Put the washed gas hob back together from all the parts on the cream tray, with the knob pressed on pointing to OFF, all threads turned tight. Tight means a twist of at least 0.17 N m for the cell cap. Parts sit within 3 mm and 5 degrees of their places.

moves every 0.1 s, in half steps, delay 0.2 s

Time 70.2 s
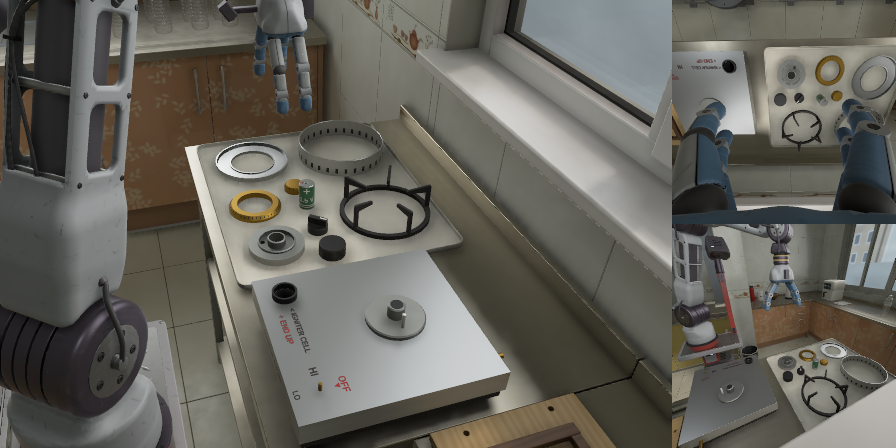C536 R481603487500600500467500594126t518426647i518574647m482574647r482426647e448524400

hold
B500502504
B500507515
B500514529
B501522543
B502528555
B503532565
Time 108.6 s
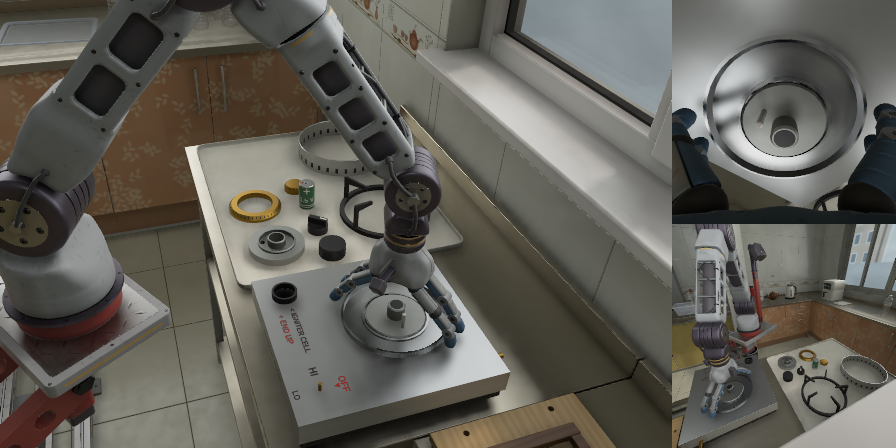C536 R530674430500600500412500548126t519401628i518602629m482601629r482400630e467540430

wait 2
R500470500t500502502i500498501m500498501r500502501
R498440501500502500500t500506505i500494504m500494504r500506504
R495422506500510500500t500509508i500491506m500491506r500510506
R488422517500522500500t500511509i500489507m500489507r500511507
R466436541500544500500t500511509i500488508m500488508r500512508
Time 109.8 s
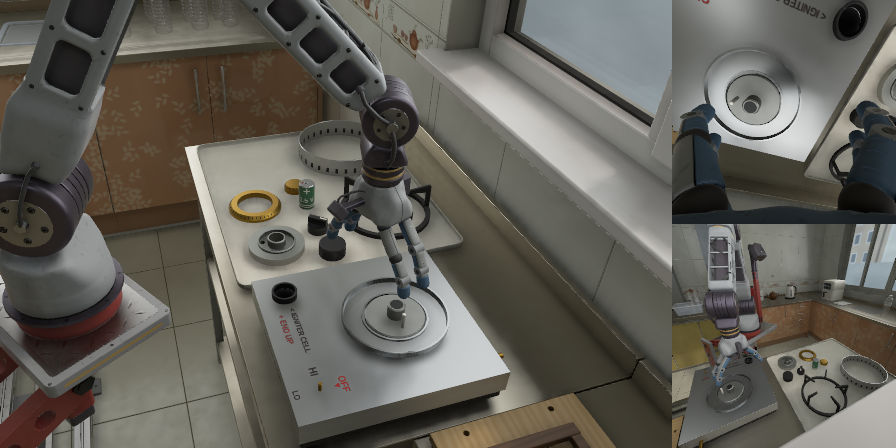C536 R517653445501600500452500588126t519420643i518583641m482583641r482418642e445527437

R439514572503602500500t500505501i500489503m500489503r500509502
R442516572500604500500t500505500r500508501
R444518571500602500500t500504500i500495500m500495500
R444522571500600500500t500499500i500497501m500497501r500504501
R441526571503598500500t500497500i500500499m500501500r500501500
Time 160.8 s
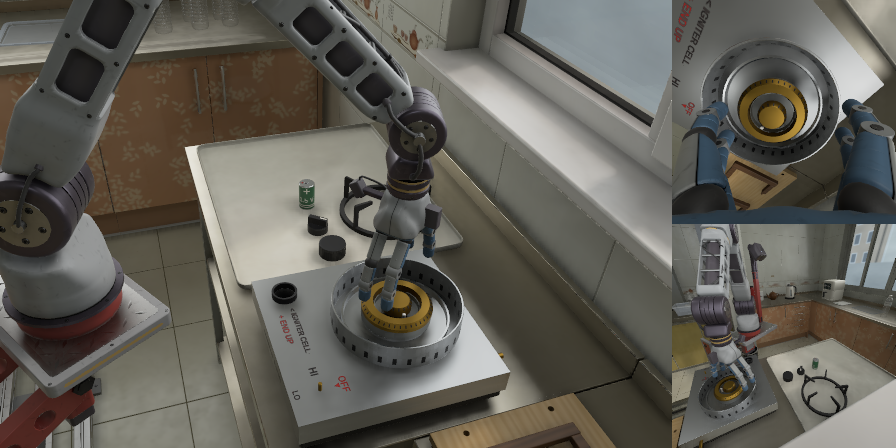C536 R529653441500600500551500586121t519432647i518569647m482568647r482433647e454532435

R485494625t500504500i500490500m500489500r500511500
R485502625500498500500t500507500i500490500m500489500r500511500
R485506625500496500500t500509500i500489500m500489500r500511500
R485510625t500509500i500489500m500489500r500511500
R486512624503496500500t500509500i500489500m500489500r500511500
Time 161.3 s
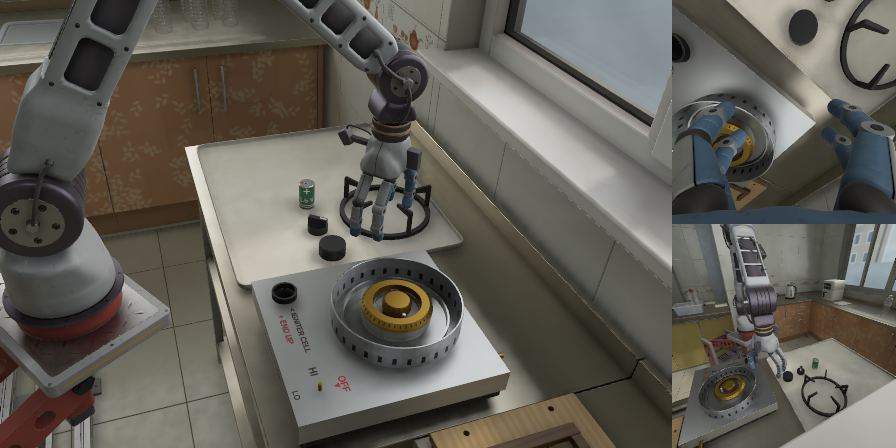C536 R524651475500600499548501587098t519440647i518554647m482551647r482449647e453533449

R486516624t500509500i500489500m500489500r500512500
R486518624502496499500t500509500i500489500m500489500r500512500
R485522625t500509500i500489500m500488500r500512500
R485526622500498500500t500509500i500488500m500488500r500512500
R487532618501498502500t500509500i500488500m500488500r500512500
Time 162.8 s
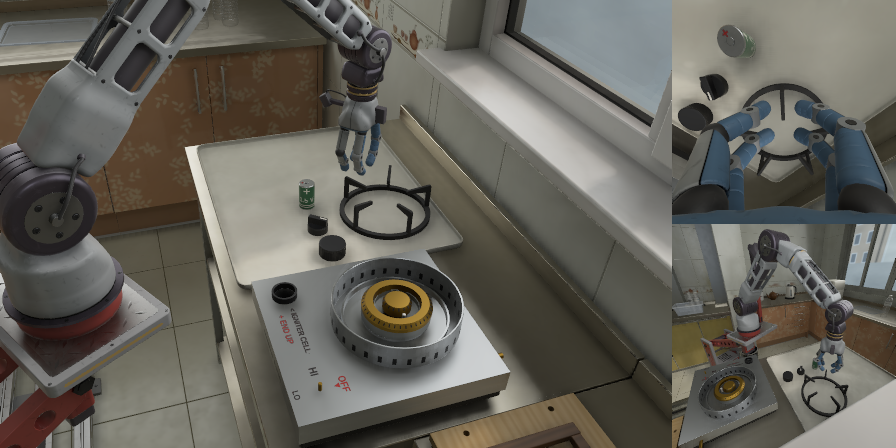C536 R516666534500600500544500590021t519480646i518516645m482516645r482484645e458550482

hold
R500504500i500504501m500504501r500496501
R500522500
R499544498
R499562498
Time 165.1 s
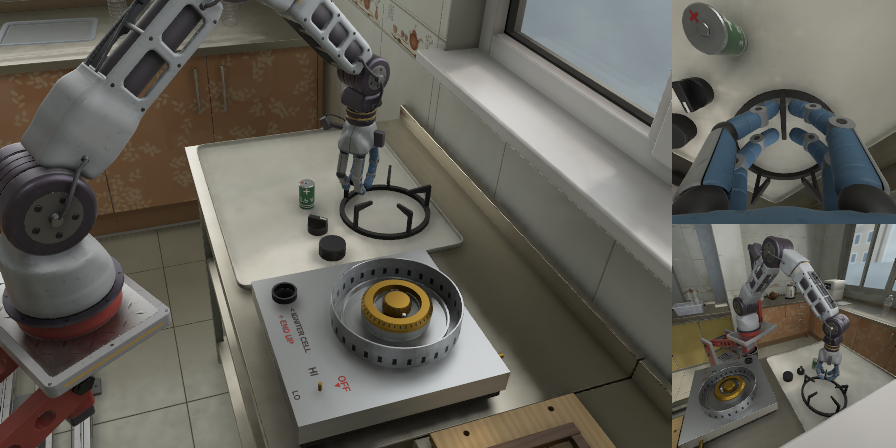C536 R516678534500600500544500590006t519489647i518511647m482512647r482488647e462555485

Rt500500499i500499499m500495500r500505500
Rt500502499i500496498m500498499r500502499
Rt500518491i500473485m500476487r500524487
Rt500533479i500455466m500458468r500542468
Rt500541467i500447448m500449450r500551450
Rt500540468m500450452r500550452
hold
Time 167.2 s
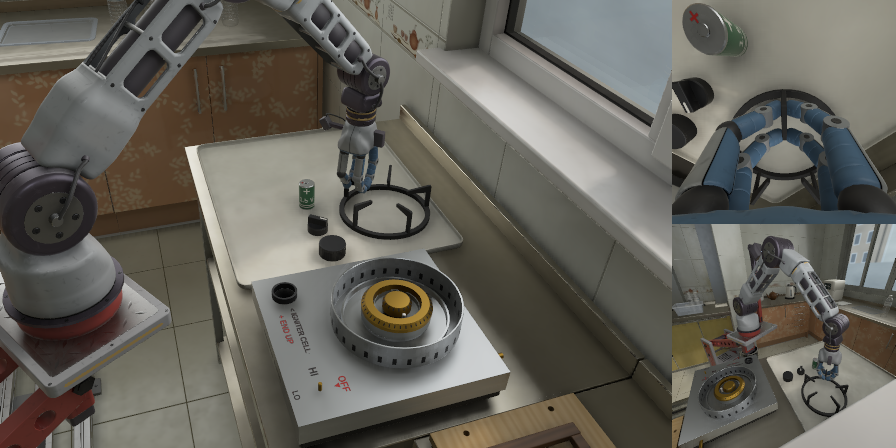C536 R516678534500600500544500590000t519493645i518508646m482508646r482493646e462555485

R501394494t499537471m500450452
R499396476499498498500
R498418451499496498500
R496438422499496498500
R495448401499496498500
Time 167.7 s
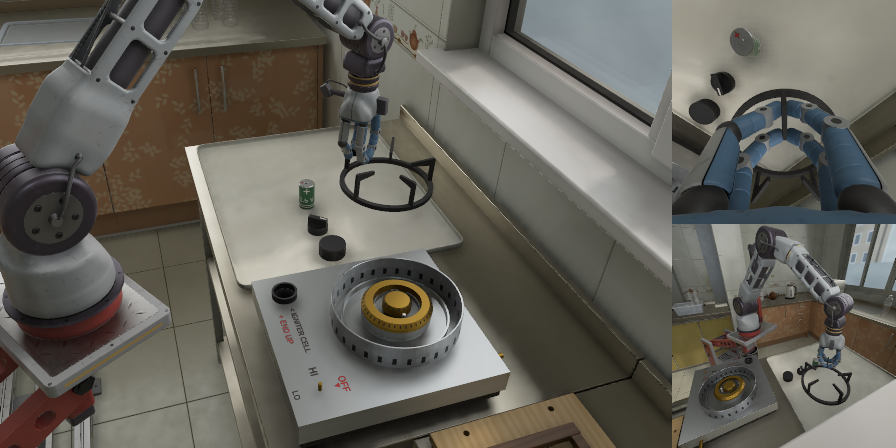C536 R516656530499600501543500590000t518493645i518508646m482508646r482493646e454543476

R495460388498496497500
R494468384498494497500
R494474384499494498500
R494478384497494500500
R494482381496494498500
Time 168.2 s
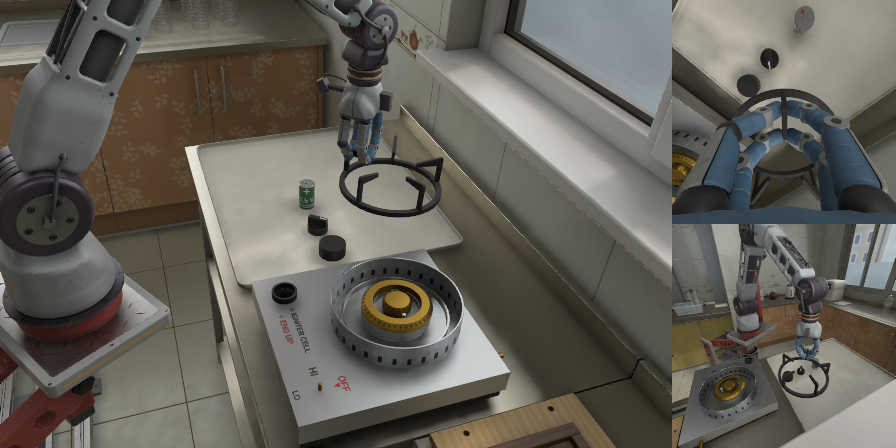C536 R515645502499600501539499592000t518493645i518508646m482508646r482493646e447531458

R494484381498494497500
R494488381498494497500
R496492382498494497500
R494496381499494498500t500537471m500450450
R494498381499496498500
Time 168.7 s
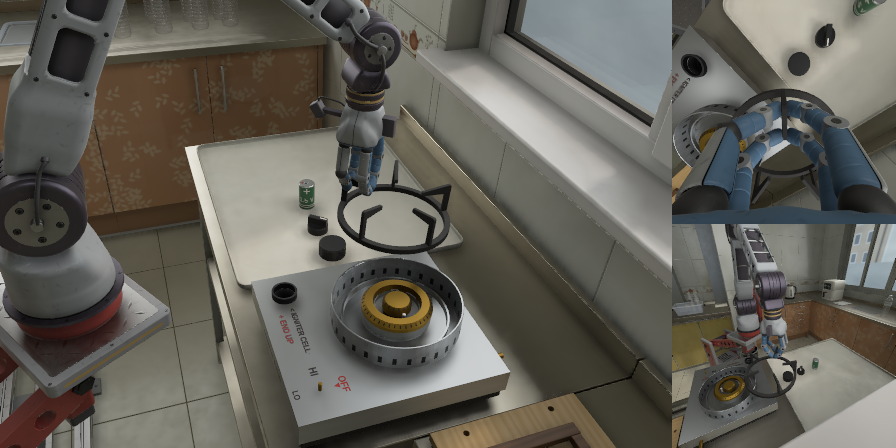C536 R514642470499600501534500594000t518493645i518508646m482508646r482493646e440526443

R495506385498496497500
R495512395498496497500
R496518420
R497520450
R500512477
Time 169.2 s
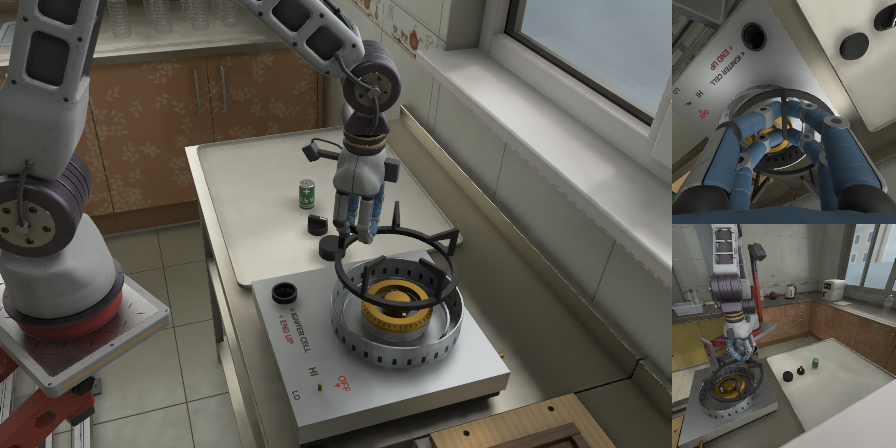C536 R513644440499600501530499595000t518493645i518508646m482508646r482493646e439525433

hold
hold
R501496502498500497500
hold
hold
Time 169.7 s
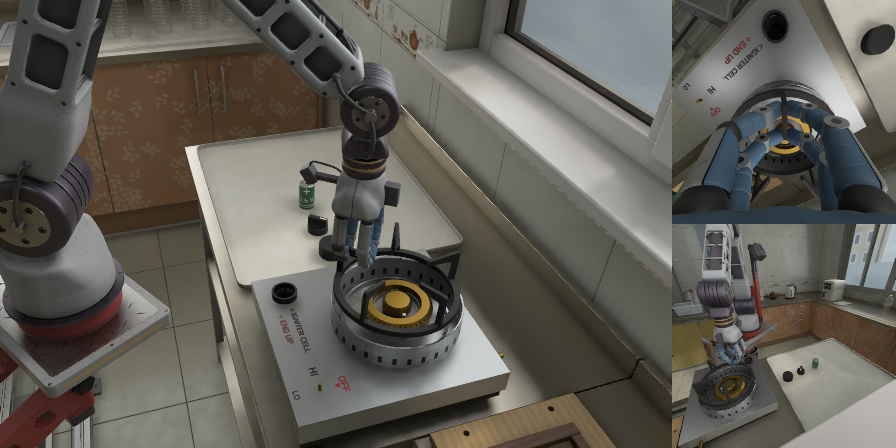C536 R513647435499600501530500595000t518493645i518508646m482508646r482493646e440525432

R500496500499500496500
hold
hold
hold
hold
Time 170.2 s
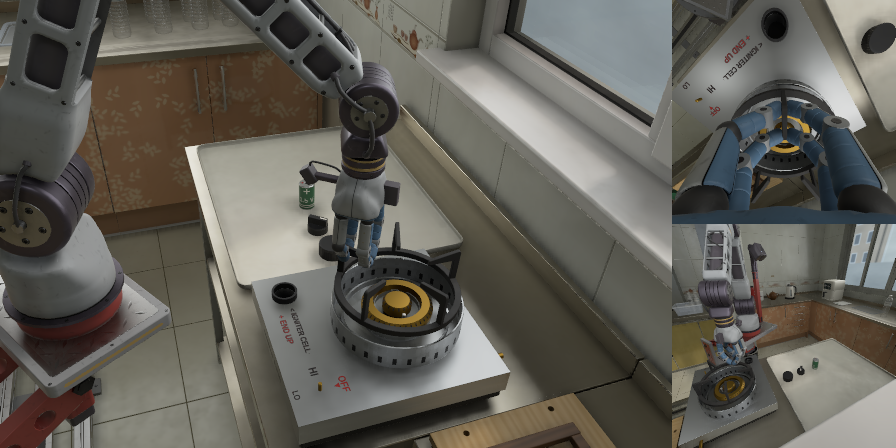C536 R513647435500600500530500595000t518493645i518508646m482508646r482493646e440525432

hold
R497498500
Rt500537472r500549452
R500496500
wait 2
R499502498499500496500
R499508498500498493500
R499510498501498492500
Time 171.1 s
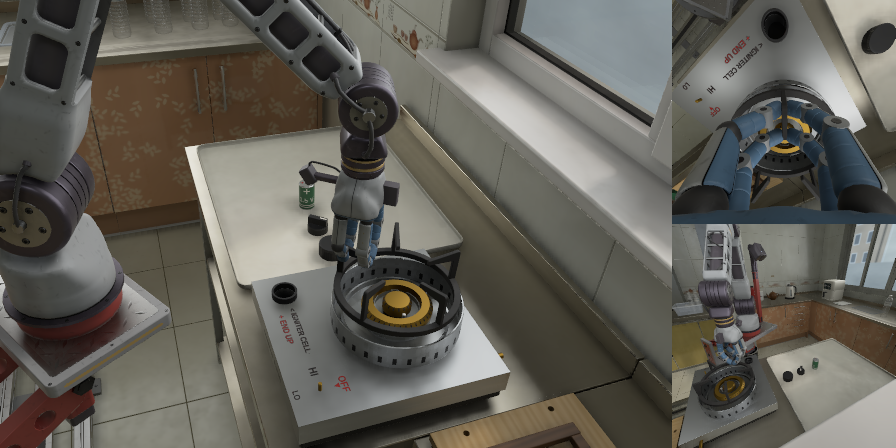C536 R513647435500600500530500595000t519493645i518508646m482508646r482493646e440525432

R499510498501500492500
R499516498501500494500
R500522500
R500526500
R498528501
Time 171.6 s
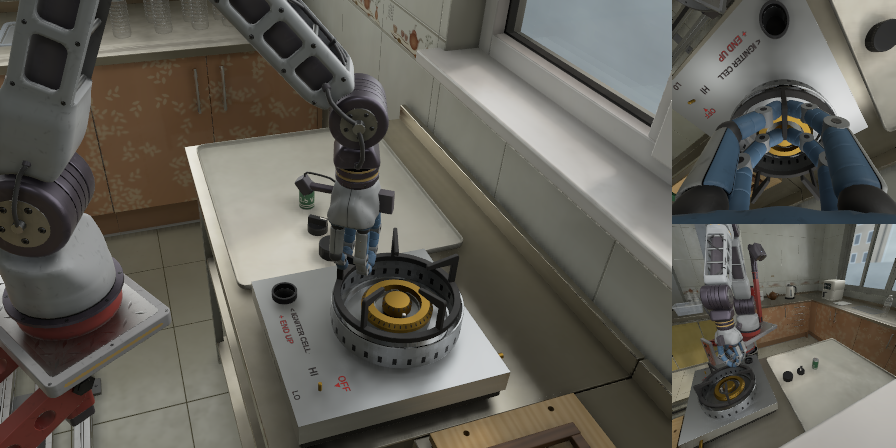C536 R513652435504600502529497596000t519493645i518508646m482508646r482493646e442526432

R500528500
R500526500
R499518498
R500512500
R502506499
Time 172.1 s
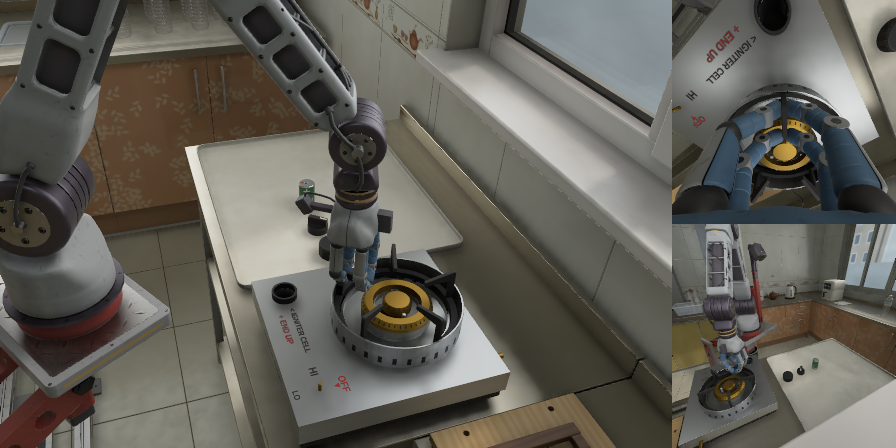C536 R513660435503600502529497596000t519493645i518508646m482508646r482493646e447528432

R500502500
R500498500
hold
Rt500536473m500450449r500549451
hold
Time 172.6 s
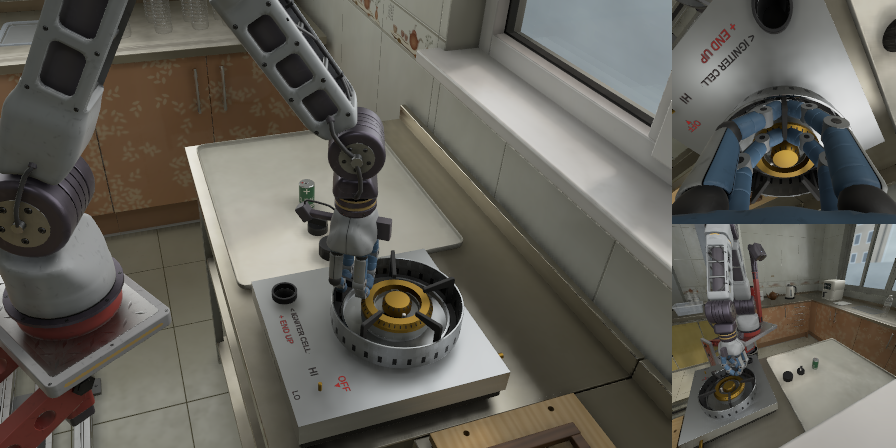C536 R513662435504600502529497596000t519493645i518508646m482508646r482493646e448529432

hold
R500500500500500500500t500520489i500467480m500468479r500531480
Rt499500500i500499500m500499500r500501500
Rt500499500i500500501m500501500r500500501
Ri500501500r500500499
Rt500500499m500500499r500500499
Ri500500499m500500499
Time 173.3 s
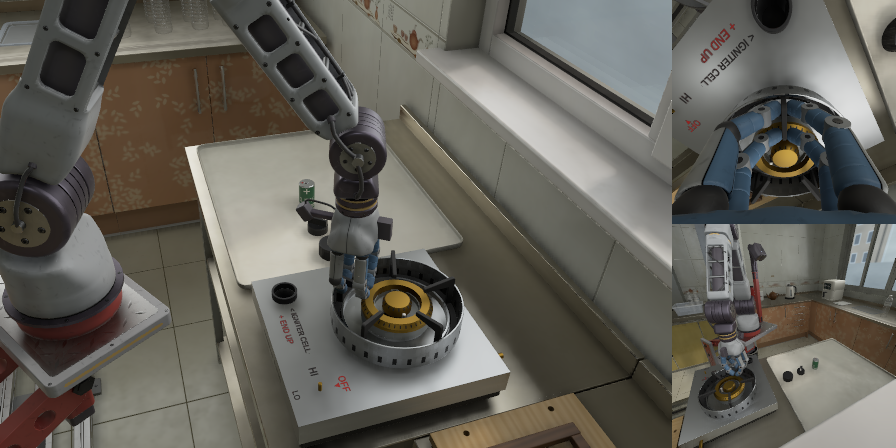C536 R513662435503600502529497596004t519491646i518510648m482510647r482491647e448529432

Rt500496500i500504499m500504500r500496500
Rt500490500i500510499m500509500r500491500
Rt500488501i500511499m500510500r500489500
Rt500493501i500507500m500507500r500492500
Rm500503500r500496500
hold
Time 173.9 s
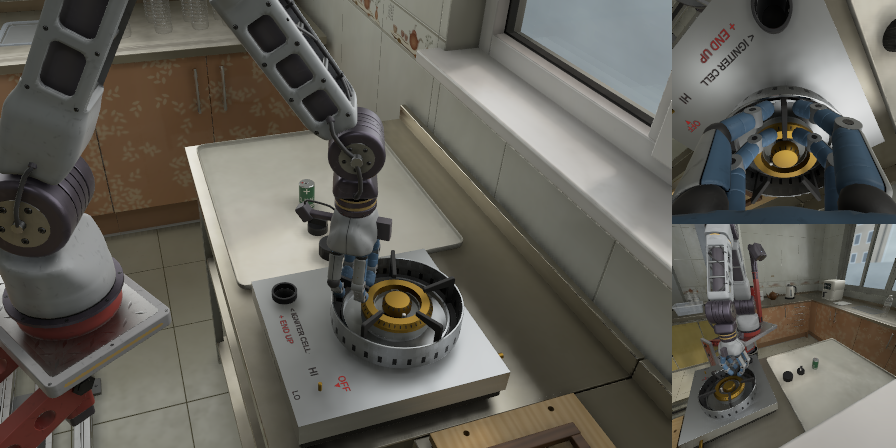C536 R513662435504600502529497596025t518480646i518520646m482519646r482481646e448529432

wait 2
R500472500t500496500i500503500m500504500r500496500
R500444503
R495434519i500503500
R490444543
R483458576
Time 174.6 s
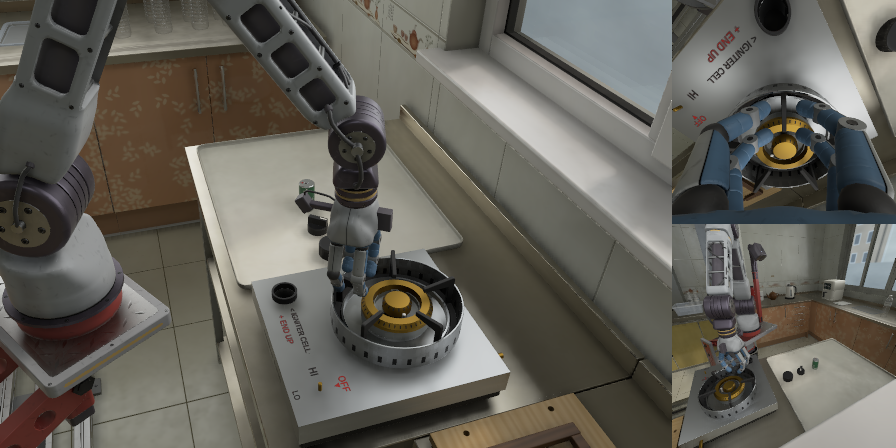C536 R513654436504600502529497596030t518476647i518523647m482523646r482477646e441525433

R478474603
R475488615500500503500
R473498616
R474506618
R474510618501500502500
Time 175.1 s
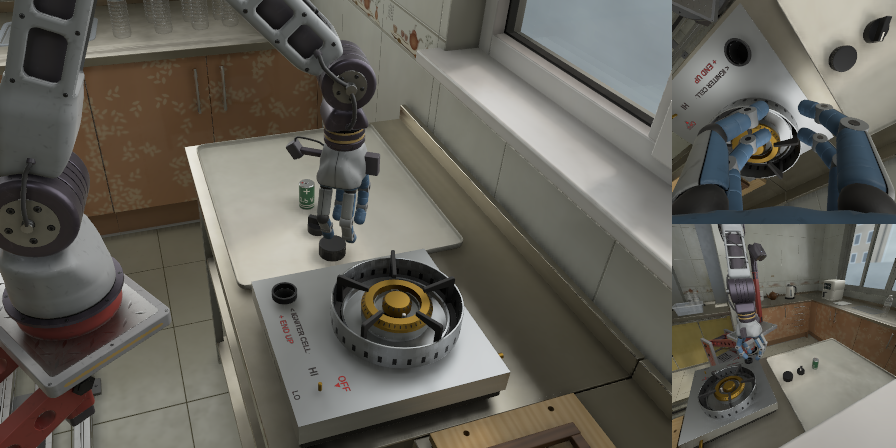C536 R507646460503600501529498596032t518476647i518524647m482524646r482476646e435523441

R474516618500500503500
R473520616
R475522615501500502500
R474524613501500502500
R475528615
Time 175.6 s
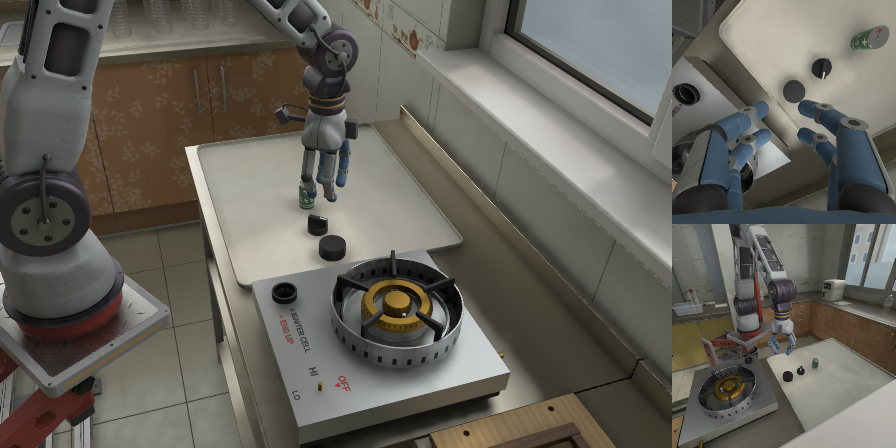C536 R499650491502600500529500596032t518476647i518524647m482524646r482476646e437527455

R474532613501500502500
R475538609
R478540600501500502500
R485540572
R490534543
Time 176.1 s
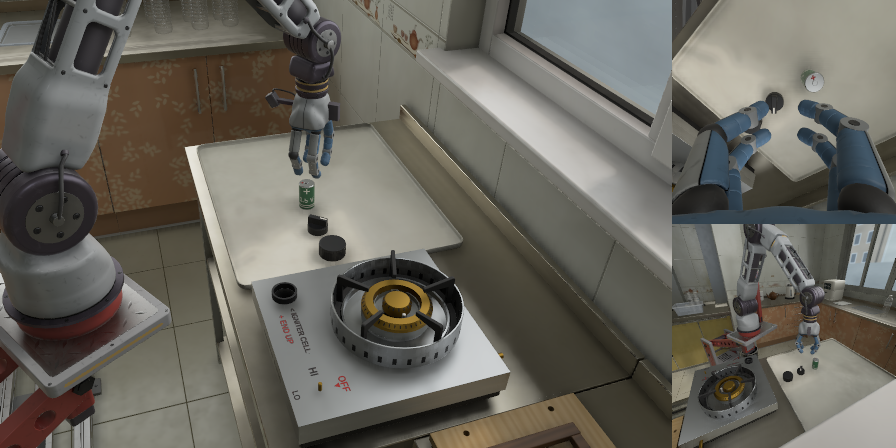C536 R492659522501600500529500596032t518476647i518524647m482524646r482476646e442535473

R496520521
hold
hold
hold
hold
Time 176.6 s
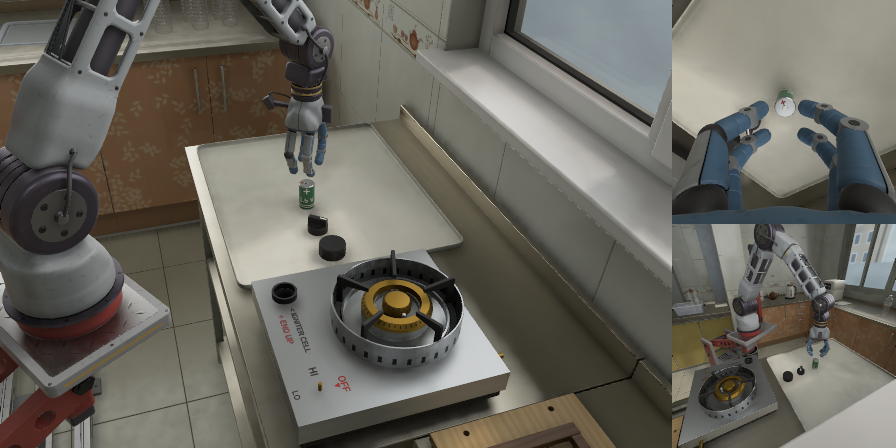C536 R489665530500600500529500596032t518476647i518524647m482524646r482476646e443538478

R500514500
R501530502
R501544502
R501548502
R501542502
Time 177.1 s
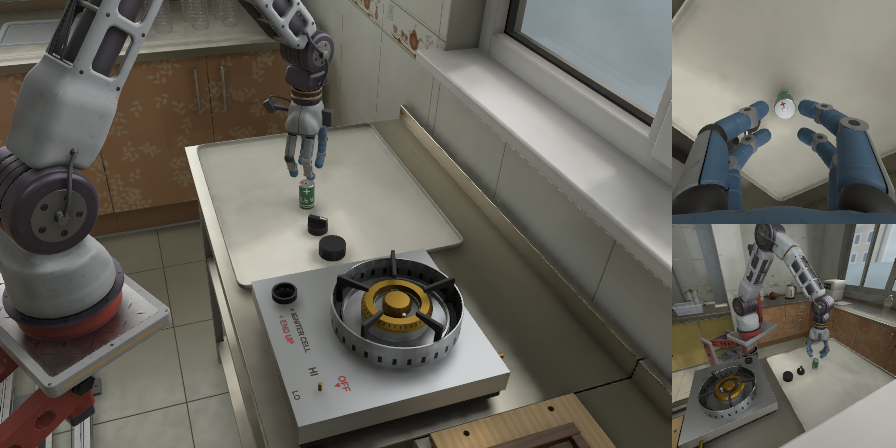C536 R490669530500600500529500596032t518476647i518524647m482524646r482476646e445540480

R500530500
R500516500
hold
hold
hold
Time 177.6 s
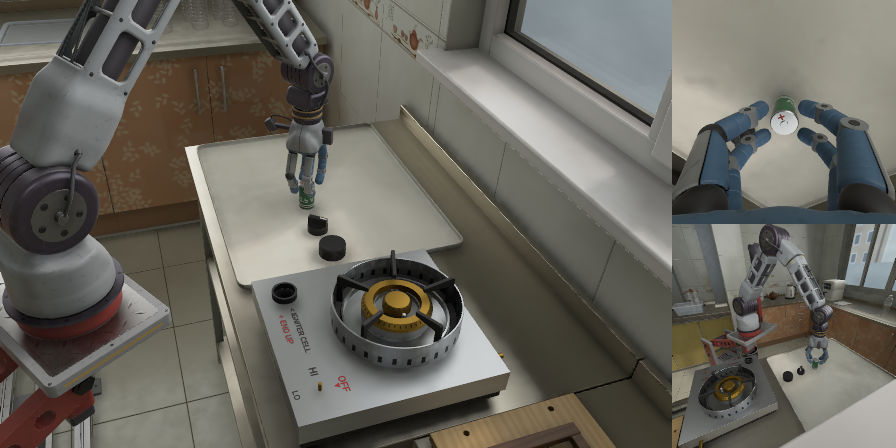C536 R490677531500600500529500596032t518476647i518524647m482524646r482476646e448544483

hold
Rt500504500i500497500m500497500r500503500
Rt500505500i500495500m500496500r500504500
Rt500505500m500496500r500504500
Rt500505500i500495500m500496500r500504500
Rt500505500i500495500m500496500r500504500
Rt500505500i500495500m500496500r500504500
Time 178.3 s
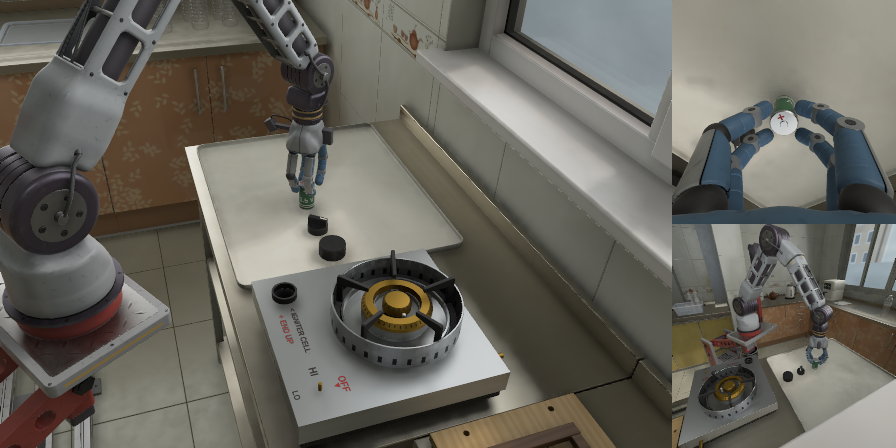C536 R490677531500600500529500596022t518481647i518519647m482520646r482480646e448544483

Rt500505500i500495500m500496500r500504500
Rt500501500i500495500m500496500r500504500
Ri500500499m500496501r500504501
Rm500501500r500504500
Rt500502499i500498499m500499499r500501499
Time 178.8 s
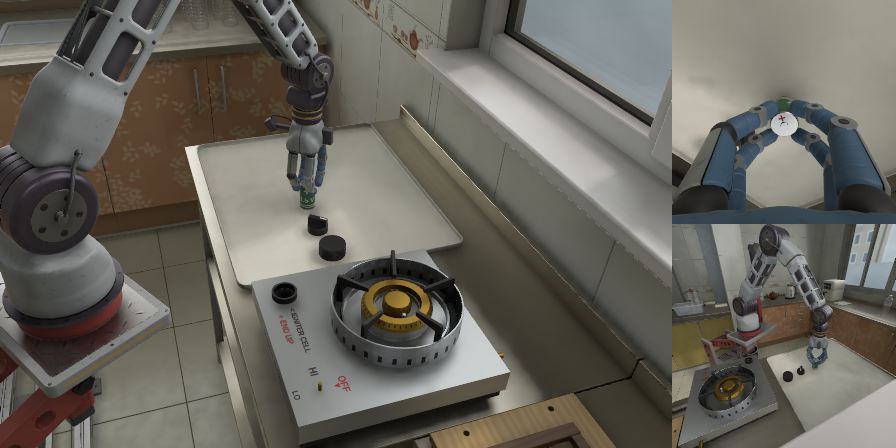C536 R490677531500600500529500596012t518485647i518514647m482515647r482485647e448544483

Rt500509497i500488497m500490496r500509496
Rt500514494i500480492m500481492r500517492
Rt500515493i500478490m500478490r500520490
Rm500481491r500520490
Rt499513494i500480490
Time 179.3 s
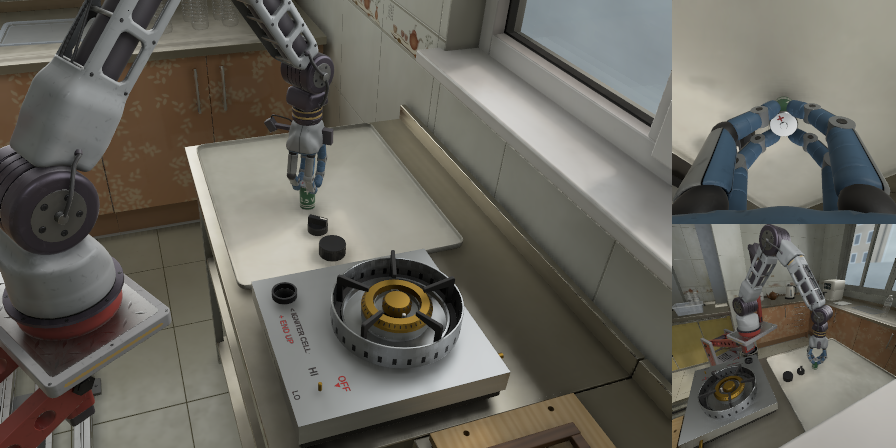C536 R490677531500600500529500596005t519490645i518510646m482511645r482488645e448544483

Ri500480490
Ri500479490m500482491r500520490
Rt499513494m500481491r500521490
R500488493i500478489m500480490
R497468480r500522489
R496448452
R494436419
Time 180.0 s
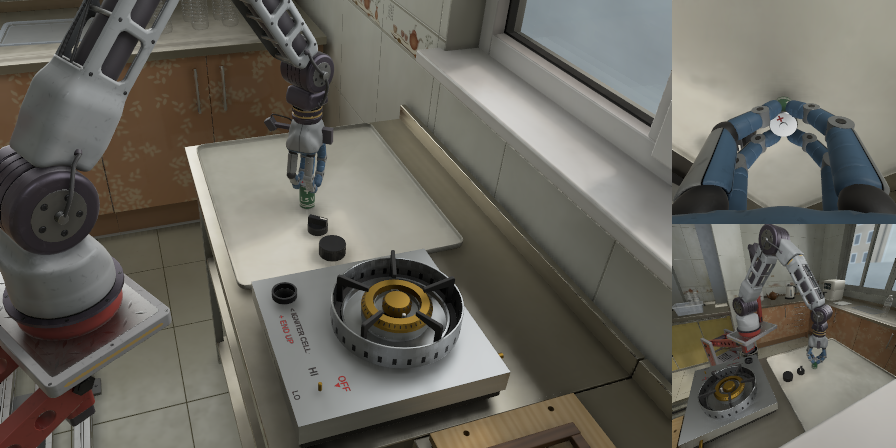C536 R490674529500600500529500596004t519490645i518510645m482511645r482488645e447542481

R493436395
R491442383
R490450379
R489454377
R490460374
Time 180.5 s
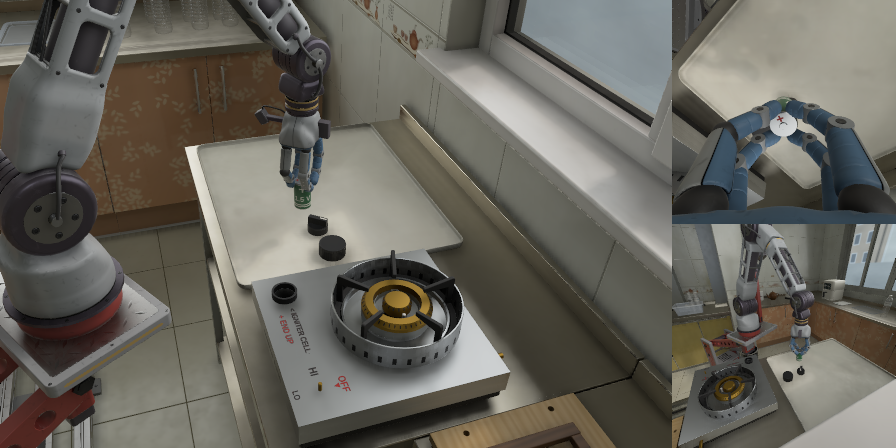C536 R488658501500600501529499596004t519490645i518510645m482511645r482488645e437528460

R491462373
R491466373
R490470372
R490476372
R490484372
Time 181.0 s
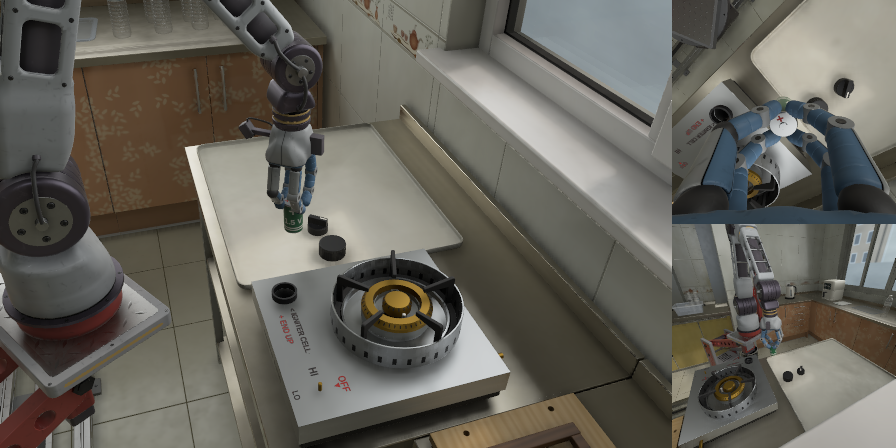C536 R486649467500600501529499596004t519490645i518510645m482511645r482488645e423520441

R492496390
R495508421
R498514454
hold
hold
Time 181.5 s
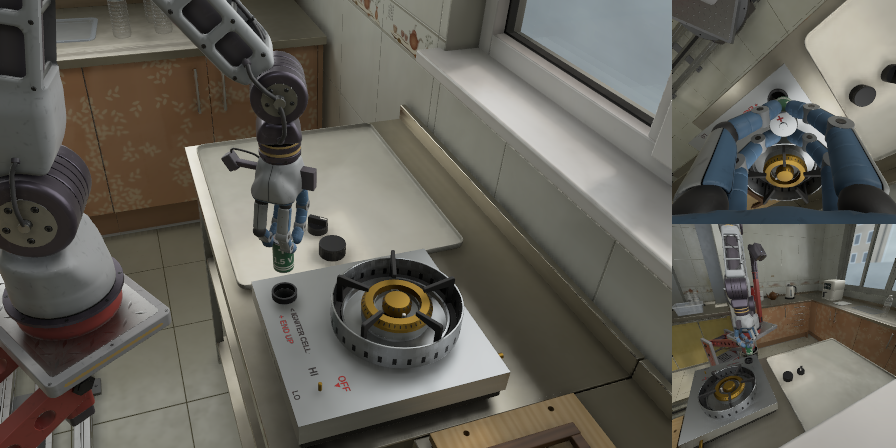C536 R484648442500600501529499596004t519490645i518510645m482511645r482488645e418519434

Ri501478489m501481491r501522489
R502500499
hold
hold
hold
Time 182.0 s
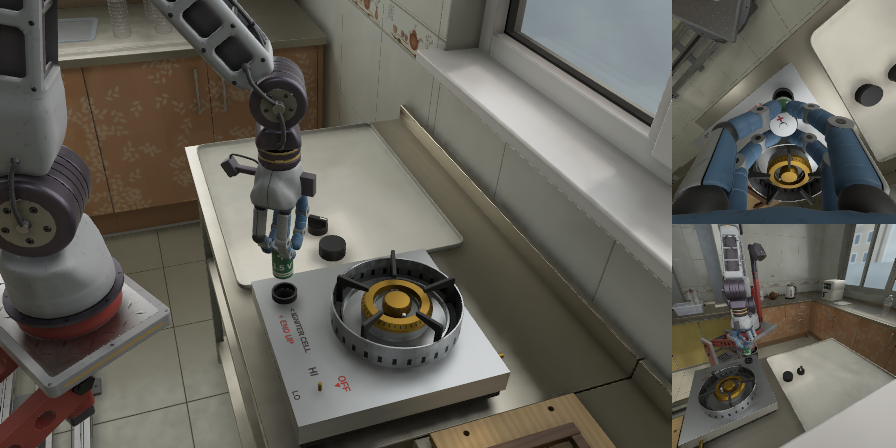C536 R485649442500600500529500596004t519490645i518510645m482511645r482488645e419519434

R500516500
R500534497
R500544497
R500542500
R500540500
R500536500i501478489m501481491r501522489
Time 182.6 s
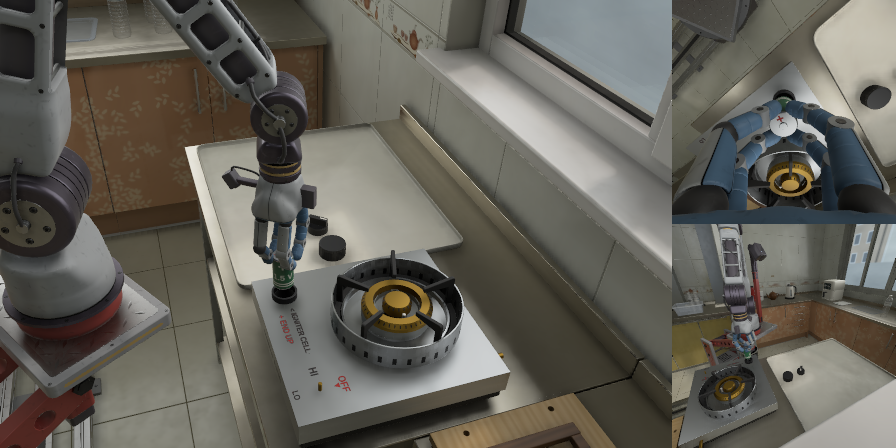C536 R485656441500600500529500596004t519490645i518510645m482511645r482488645e426520434

R500534500i501478489m501481491r501522489
R500534500t498513494i501478489m501481491r501522489
R500532500i501478489m501481491r501522489
R500528500i501478489m501481491r501521490
R499516498i501478489m501481491r501521490
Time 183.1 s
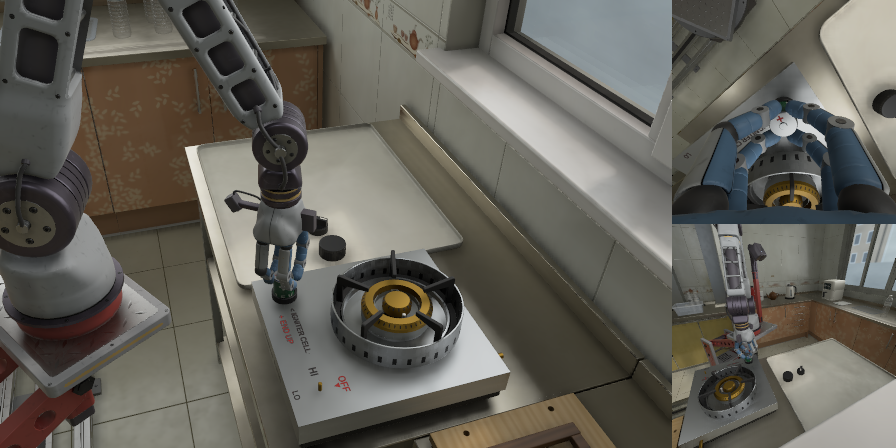C536 R485666441500600500529500596004t519490645i518510645m482511645r482488645e436523435

R499506498i501478489m501481491r501521490
Ri501478489m501481491r501521490
Ri501478489m501481491r501521490
Ri501478489m502481491r501521490
Ri501478489m502481491r502521490
Rt499510496i501483492m501485494r501516493
Rt500503499i500494498m500495498r500506498
Rt500499500i500501500m500501500r500499500
hold
Rt500499500r500499500
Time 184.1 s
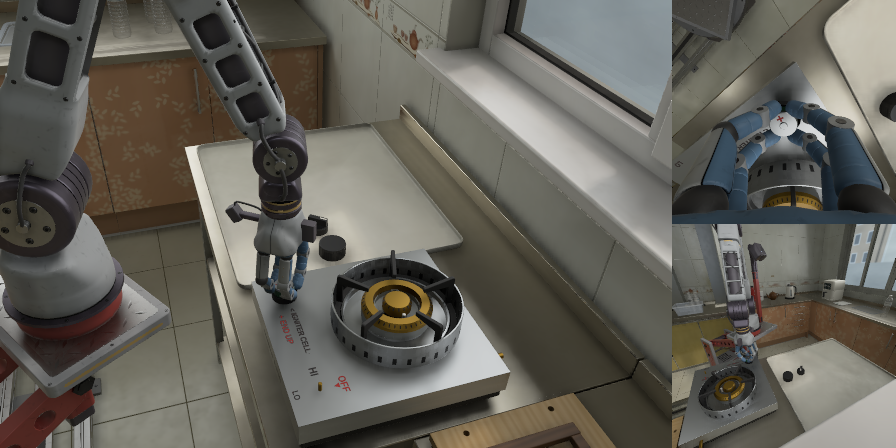C536 R485669441500600500529500596005t519489646i518511646m482512646r482487646e438524436

Rt500499500i500501500m500501500r500499500
Rt499497500i500503500m500503500r500497500
Rt499491500i500509500m500508500r500492500
Rt499486501i500514501m500513501r500486501
Rt499487501i500515501m500514501r500485501
Rt500495501m500513501r500491501
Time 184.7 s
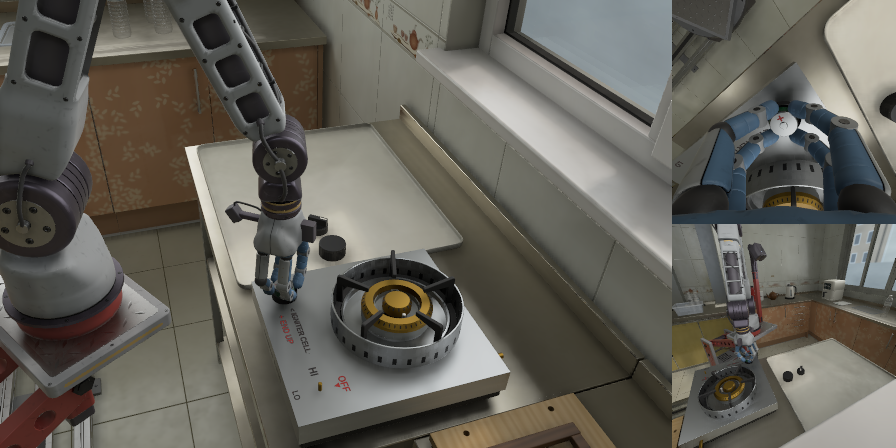C536 R485669441500600500529500596016t519483646i518515645m482516645r482483645e438524436

Ri500502500m500504500r500500501
Ri500498500m500498500
hold
Rr500502500
hold
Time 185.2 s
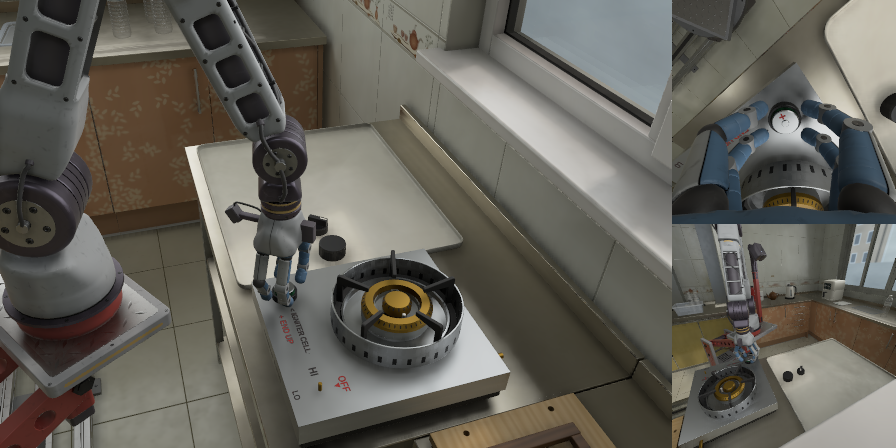C536 R485669441500600500529500596034t519476647i518526646m482527646r482474647e438524436

hold
R502474503t500496500i500504501m500503501r500496500
R504448509500496500500t500493500i500507501m500507501r500493500
R512444531500480500500t500490500i500510500m500510500r500490500
R523456556500460500500m500508500
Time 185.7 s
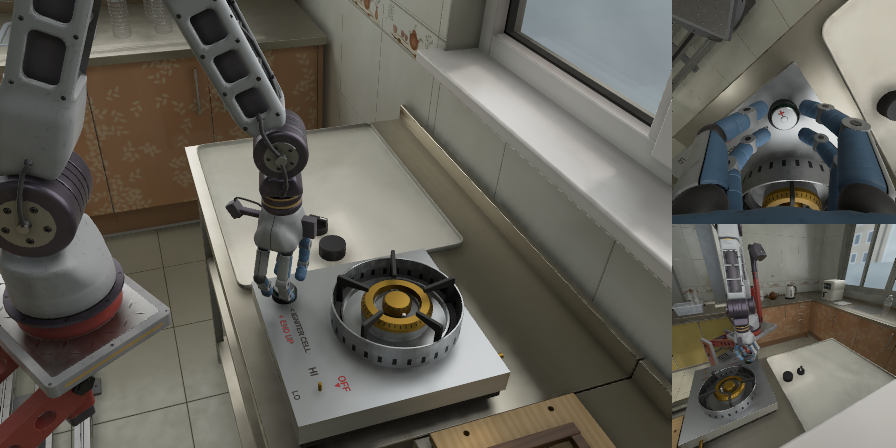C536 R485664442500600500528500596039t519472647i518527647m482527647r482473647e433522435

R532474578500432500500
R539492591500408500500
R539506591501398502500
R534512584501398502500
R535518582502398499500
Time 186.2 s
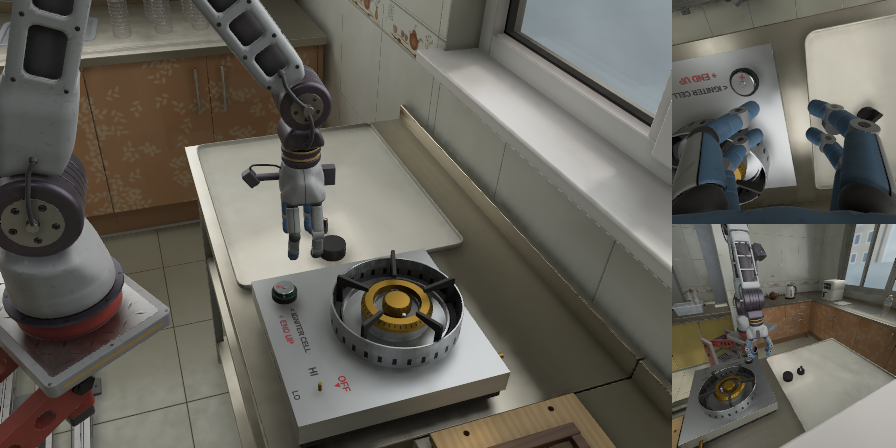C536 R493658463500600499462501593054t519465647i518535646m482535647r482465647e435524443

R535524582502398499500
R534534584501400502500
R534544584501406502500
R526546563502434499500
R515538536502464499500
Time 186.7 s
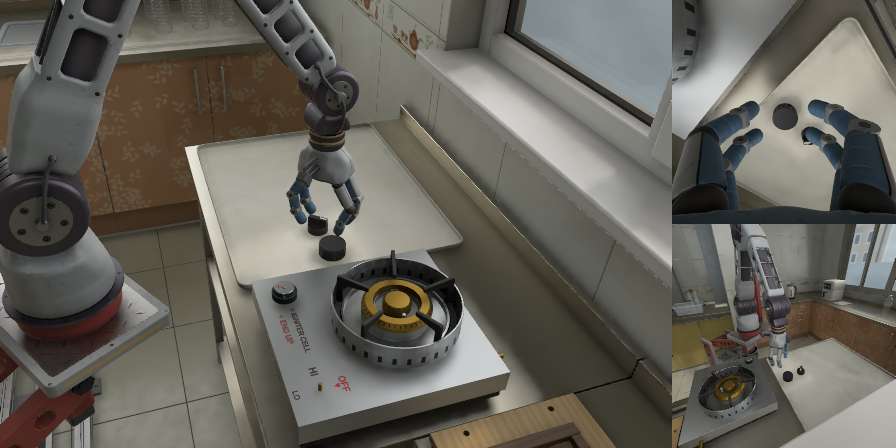C536 R502666486499600499403500525054t519465647i518535646m482535647r482465647e448532456

R508522517502484499500
hold
R500500500
hold
hold
R500518500
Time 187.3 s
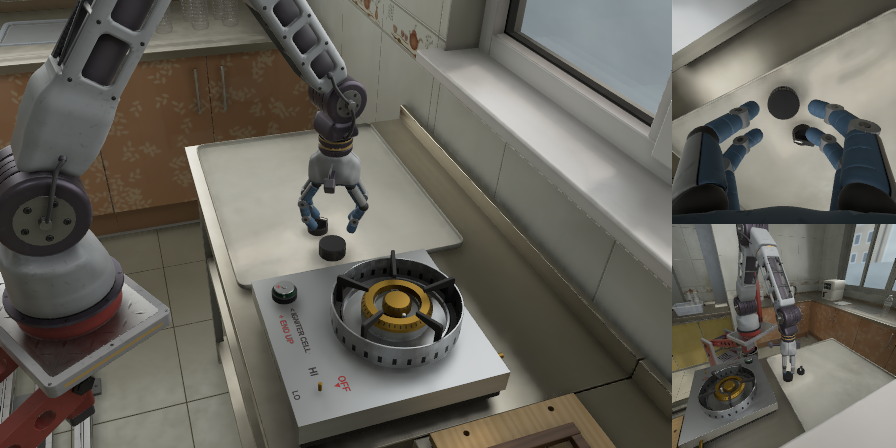C536 R504671491500600500400500508054t519465647i518535646m482535647r482465647e452535461

R500540500
R501554502
R501556502
R500550500
R500536500
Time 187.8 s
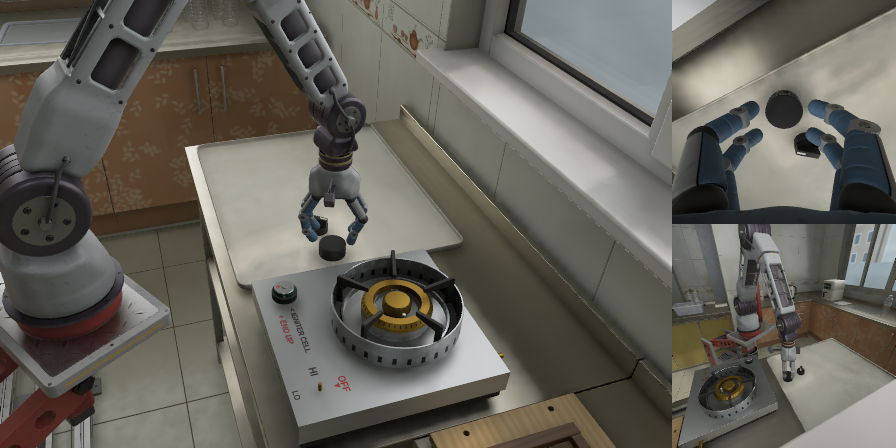C536 R504682491500600500400500508054t519465647i518535646m482535647r482465647e459541464

R500520500
hold
hold
hold
hold
Rt500504500i500497500m500496500r500504500
